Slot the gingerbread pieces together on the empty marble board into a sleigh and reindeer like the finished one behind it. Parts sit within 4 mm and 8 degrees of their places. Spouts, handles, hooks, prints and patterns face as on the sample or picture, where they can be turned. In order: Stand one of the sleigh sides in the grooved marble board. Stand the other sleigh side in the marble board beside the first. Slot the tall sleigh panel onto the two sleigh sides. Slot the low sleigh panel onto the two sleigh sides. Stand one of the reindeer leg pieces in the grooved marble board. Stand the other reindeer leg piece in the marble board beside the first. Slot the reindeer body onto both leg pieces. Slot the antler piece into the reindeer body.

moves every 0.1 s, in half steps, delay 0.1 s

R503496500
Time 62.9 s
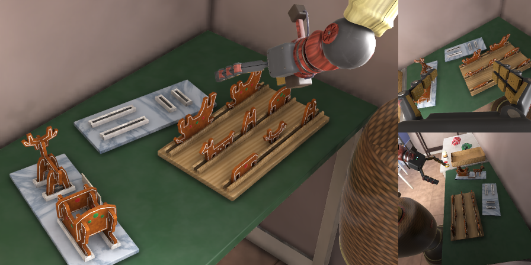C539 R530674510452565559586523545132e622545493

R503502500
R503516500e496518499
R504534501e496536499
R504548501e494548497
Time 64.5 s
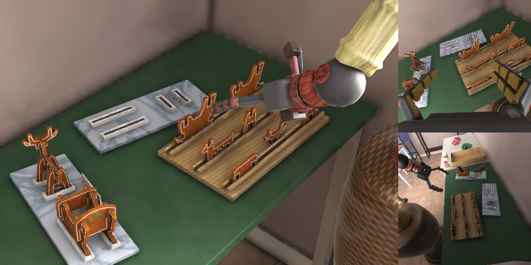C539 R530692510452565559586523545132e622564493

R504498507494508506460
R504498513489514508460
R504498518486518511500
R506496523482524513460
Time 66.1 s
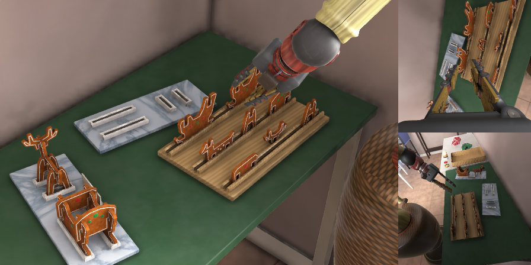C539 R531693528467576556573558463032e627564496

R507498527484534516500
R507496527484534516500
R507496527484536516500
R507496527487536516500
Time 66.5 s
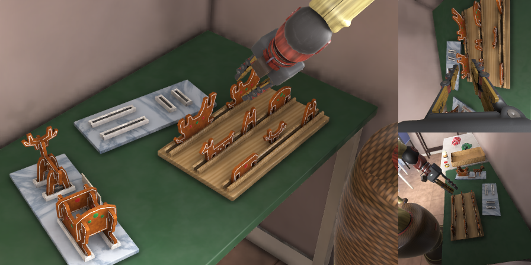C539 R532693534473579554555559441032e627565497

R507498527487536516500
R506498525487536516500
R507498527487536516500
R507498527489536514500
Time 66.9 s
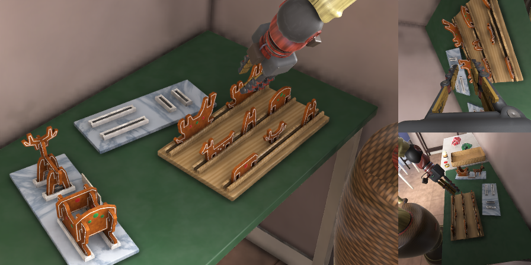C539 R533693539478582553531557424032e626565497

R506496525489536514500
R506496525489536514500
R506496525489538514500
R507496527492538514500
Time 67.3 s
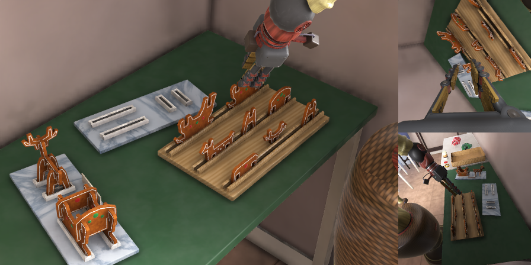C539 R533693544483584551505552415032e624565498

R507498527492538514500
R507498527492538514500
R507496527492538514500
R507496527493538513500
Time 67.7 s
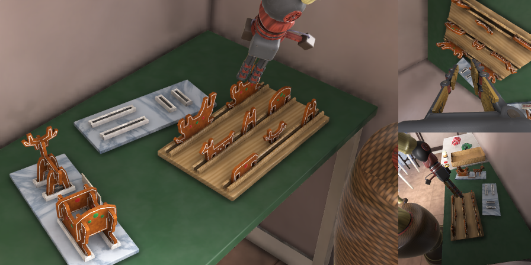C539 R534693550489586549477546414032e621566499

R506496528493538513500
R504498527493538513500
R506498525494538511500
R508498525494538511500
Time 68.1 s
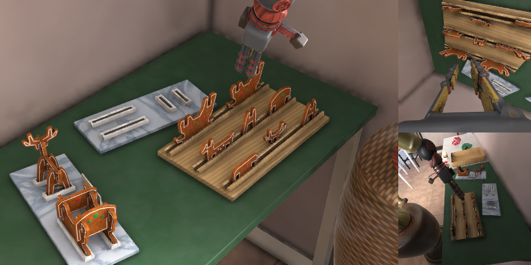C539 R534693555494588547451538422032e619566500

R507496527496538513500
R507496527496540513500
R507496527497540511500
R506498525497540511500
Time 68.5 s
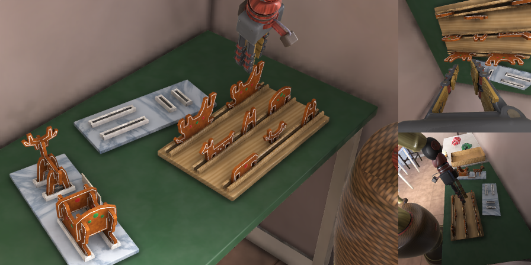C539 R535693561499590544429531437032e615567502

R504496527497538511500
R507496527499538510500
R507496527499540510500
R506498525500540511500
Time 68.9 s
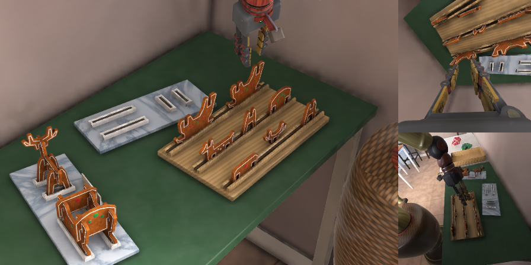C539 R536693566505591542412524459032e612568504

R504498527500540511500
R507502527501540510500
R506502528500540508500
R506504525501540510500
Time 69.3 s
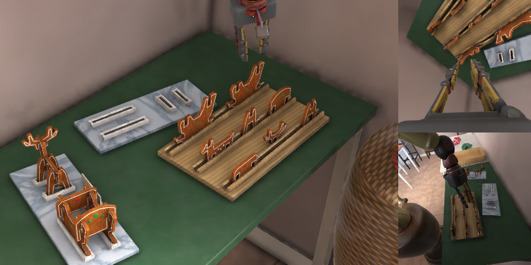C539 R537694571510591540403517485032e608569507

R506506525501540510500
R507508527503540508500
R507508527504540507500
R504508527504540507500
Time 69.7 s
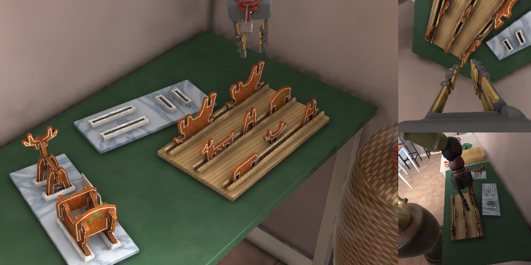C539 R537695577516592537402511514032e604571511

R506508525504538507500
R507508527504540507500
R507506527506540508500
R506506525506538508500
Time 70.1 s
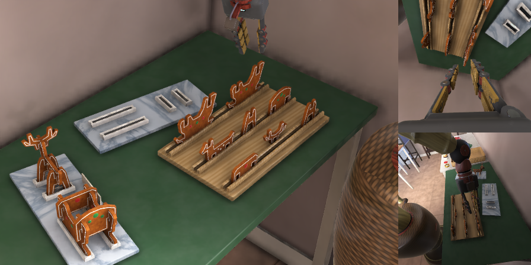C539 R538698582522592534409506541032e599573515

R506506523506534506500
R506508520504530504500
R504506516504524504500
R504504510503514503500
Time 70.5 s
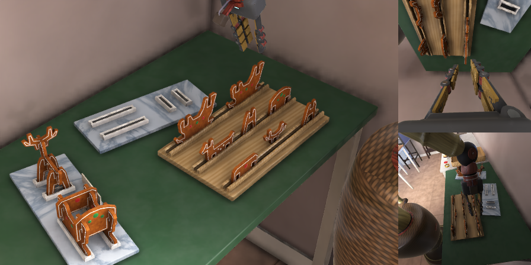C539 R538700587526591531421502561032e595576519

R504500504501506501500
R504498501501502501500
hold
hold
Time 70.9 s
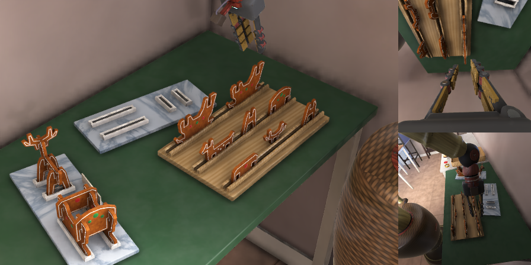C539 R538700588526591531424500565032e594577520

hold
hold
hold
R506494500
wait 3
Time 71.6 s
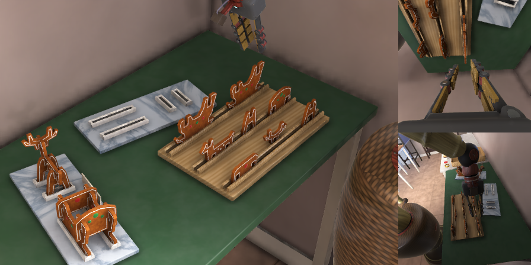C539 R539700588526591531424500565032e594576520

hold
R500502500
R497508497
R496518496
R493524496
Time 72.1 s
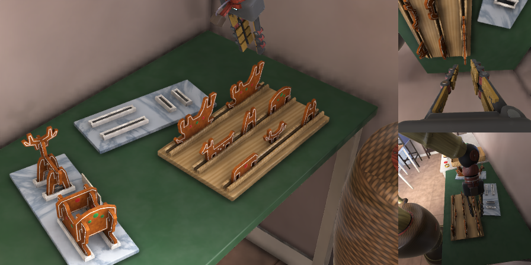C539 R538701587526591531424500565032e594577520

R496532496499500501500
R497536497
R501542499
R500548500
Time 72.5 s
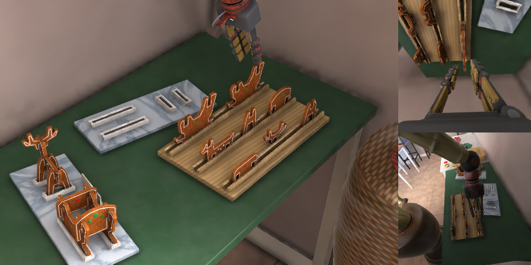C539 R537709587526592531424500565032e590579522

R503556500
R500558500
R503552500
R503544500
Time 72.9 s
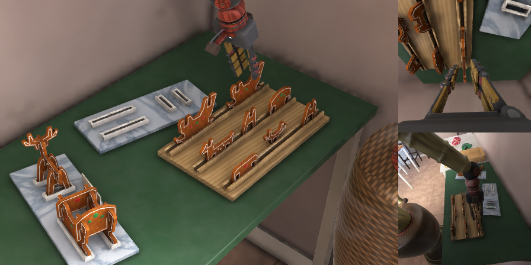C539 R536720587526592531424500565032e585584525

R504534499
R503526500
R501516501
R503512500
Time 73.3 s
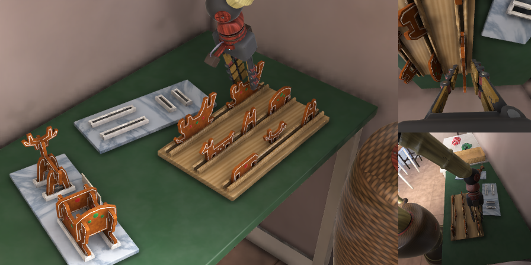C539 R537727587526592531424500565032e582588527

R503504500
R503500500
hold
R503498500500500500476
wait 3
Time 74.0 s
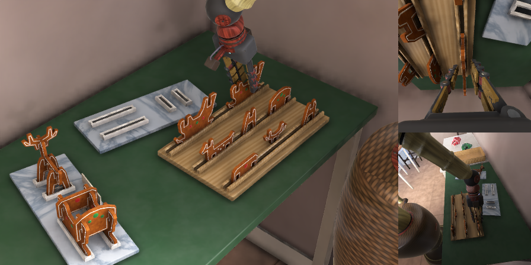C539 R537729587526592531424500565032e581589527

hold
R503496500
hold
hold
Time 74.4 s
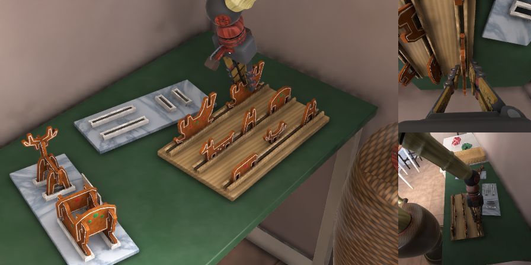C539 R537729587526592531424500565018e581589527

hold
hold
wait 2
R503482500
R503466500
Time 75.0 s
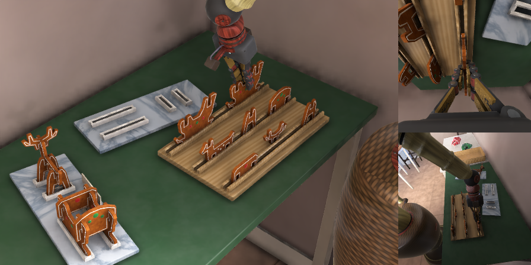C539 R537729587526592531424500565007e581589527

R500440500500498500500
R496422499500492500500
R486408497500484500500
R480410494500476500500
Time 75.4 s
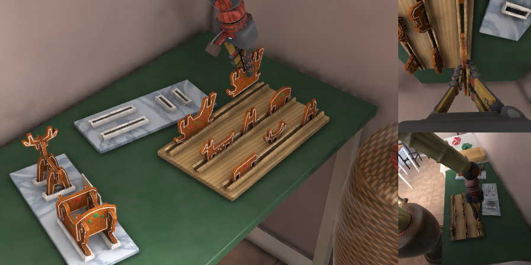C539 R536717587524592532421499562007e586584524

R473424493500470500500
R467444493500464500500
R462468493500460500500
R460486492500460500500
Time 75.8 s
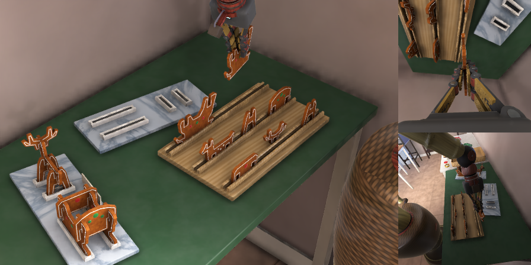C539 R529703585517592537410499543007e592578519

R462496490499460499500
R463496492500458500500
R463496492500458500500
R463496492500458500500
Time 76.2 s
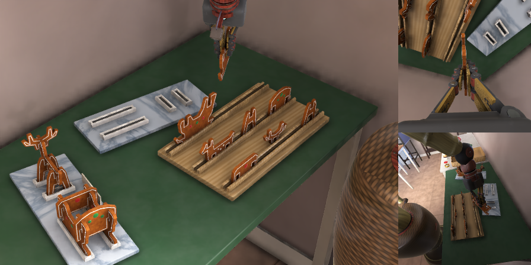C539 R521703583506591540401500515007e592577517

R460496492499458501500
R460496492499458501500
R462496490500460503500
R463496489501460501500
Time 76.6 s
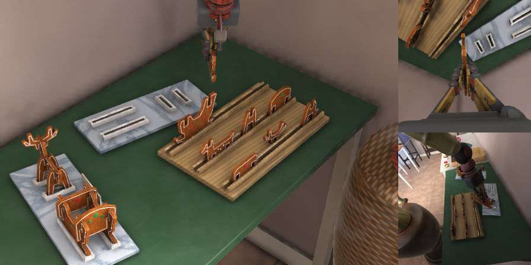C539 R512703581494592540401500486007e593576516

R463496489500458500500
R463496489500458500500
R463498492499458501500
R463500492499460501500
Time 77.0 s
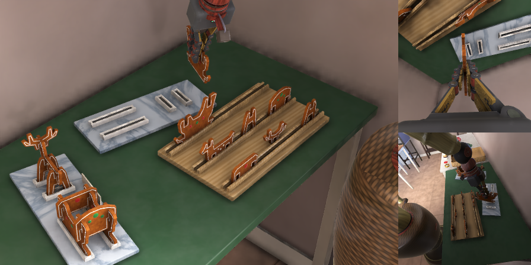C539 R504703579483591537409500458007e592575516

R462502490500460500500
R462506490500458500500
R463510489499458501500
R463512489499458501500
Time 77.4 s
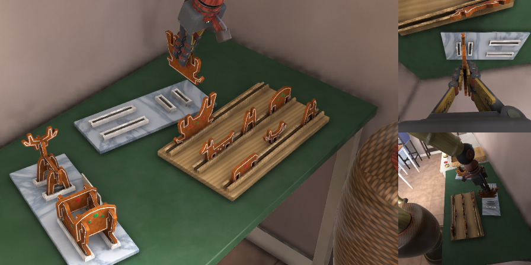C539 R496704577473592530425500434007e589575518

R463514489500458503500
R463514489501458501500
R463514489501458501500
R462514487500458500500
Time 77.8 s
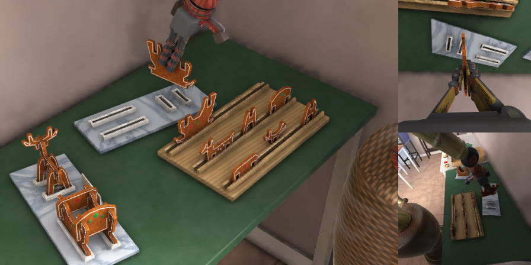C539 R488708575465591522447500415007e585577521

R460512489499458501500
R462512490499456501500
R465514490499456501500
R465514490501458501500
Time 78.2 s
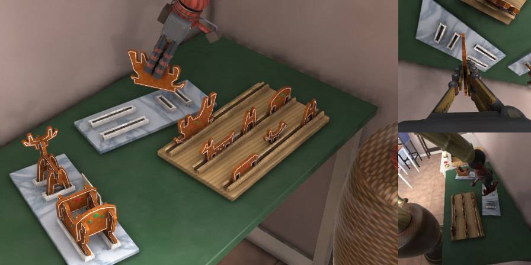C539 R480711573461591510473500404007e580580525

R463512489501458501500
R463514486499458501500
R463514489499458501500
R465514490500458503500
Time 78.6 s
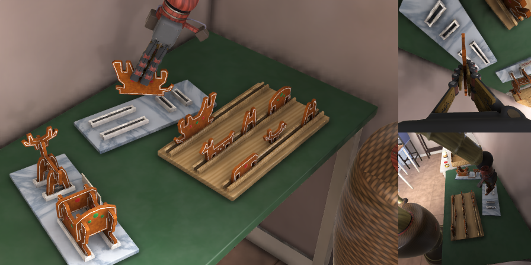C539 R472715570459591499502499400007e574586529

R465512490501458501500
R465512490501458501500
R463512489500458500500
R465514490499460501500
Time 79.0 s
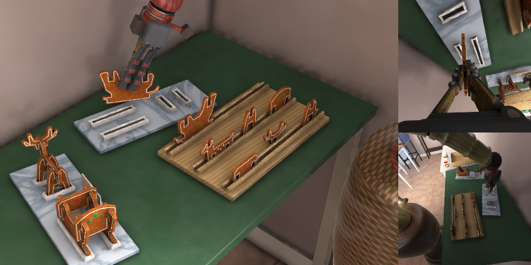C539 R464719568461591487531500405007e568594533

R467512490499462501500
R472514492500466503500
R479510493501474501500
R486510494501482501500
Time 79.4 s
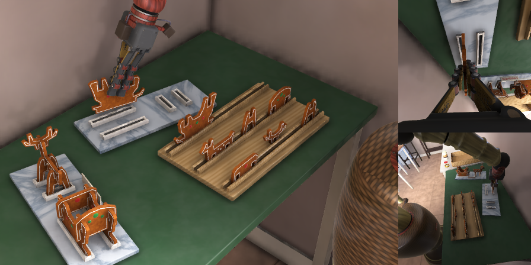C539 R457722566466591478554500416007e560602537

R492504497500490503500
R499502499499496501500
hold
hold
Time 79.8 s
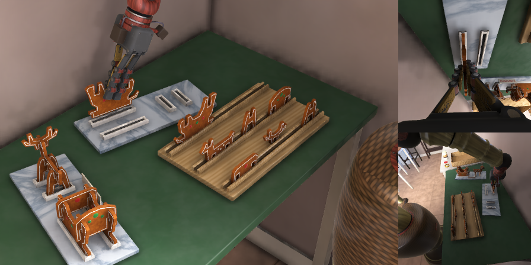C539 R455724565467591475560500420007e557605538

hold
R503496500
hold
R503500500
R503504503
R503506503499498499500
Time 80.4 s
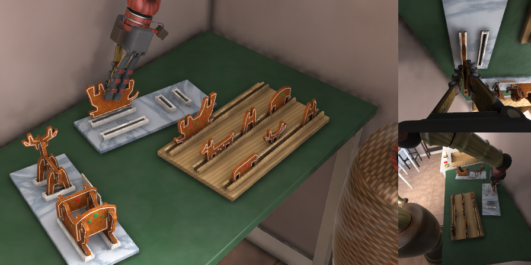C539 R455725566467591475560500420007e557605538

R503508503
R501508501499500499500
R501508501
R501506501
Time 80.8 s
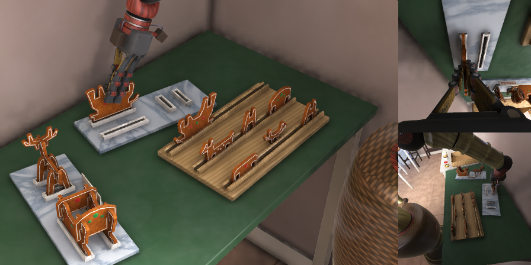C539 R455727566468591474560498420007e556607539

R503508500
R503508500
R503506500
R503502500
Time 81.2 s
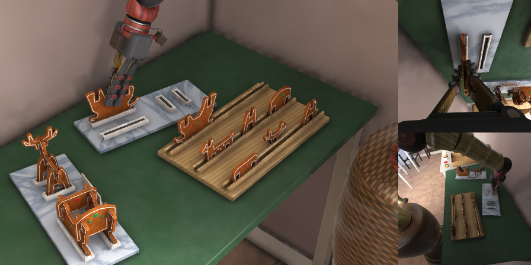C539 R455730566468591474560499420007e555609540

hold
R504498499
hold
hold
hold
R503498500500500500525
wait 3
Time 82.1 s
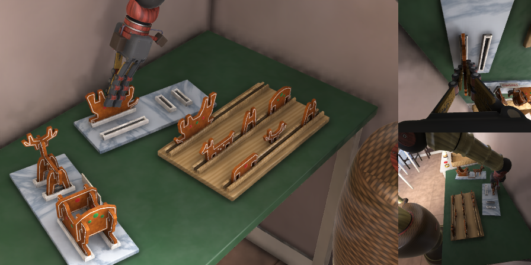C539 R455730566468591475560499420007e555609540

hold
hold
hold
hold
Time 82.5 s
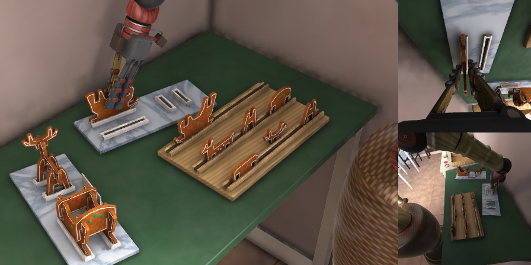C539 R455730566468591474560499420022e555609540

hold
hold
R503494500
R503482500
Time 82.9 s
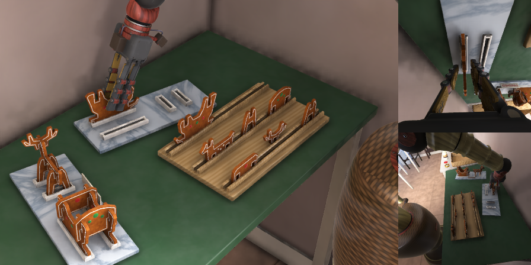C539 R455730566468591475560499420032e555609540

R504466501
R508444500
R514426497500498500500
R533416490500496500500
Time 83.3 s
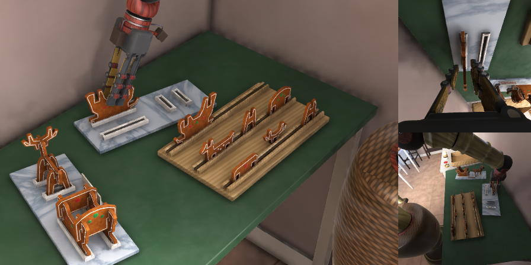C539 R455725566468591475560499420032e557606539

R554422486500494500500
R576442480500490500500
R592462476500488500500
R603484473499488499500
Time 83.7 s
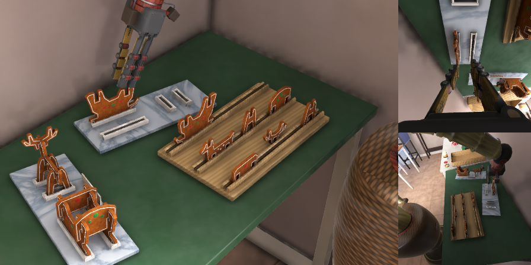C539 R464710564468591474563500422032e566594535

R607496472499488499500
R609504470500486500500
R609506470500486500500
R602504472500486500500
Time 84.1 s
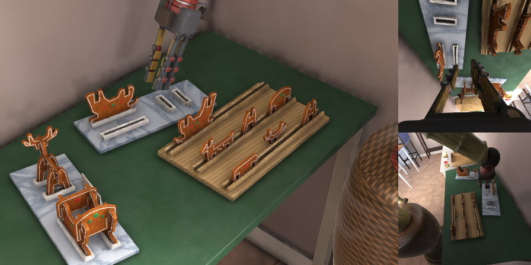C539 R485709558470591472569500428032e579585530

R593504475500488497500
R574504480500490497500
R554504486500492497500
R530502493
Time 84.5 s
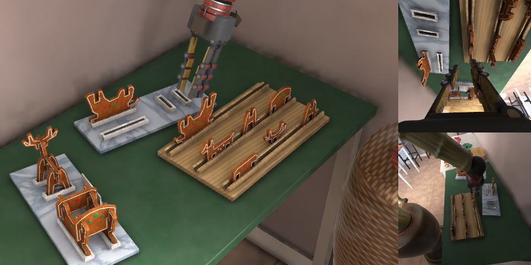C539 R503710553472591470575501434032e589580526

R516500499
hold
hold
hold
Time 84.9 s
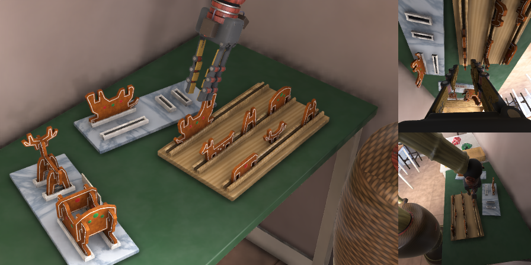C539 R507711552474591469576500435032e591580526

R503508500
R503522497
R503538497
R501546499499502501500
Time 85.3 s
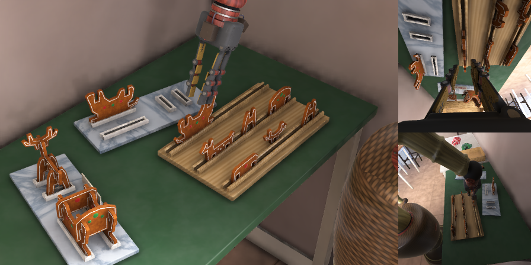C539 R507714552474591469576500435032e590581526

R503550500
R503548500
R504542499
R501532499
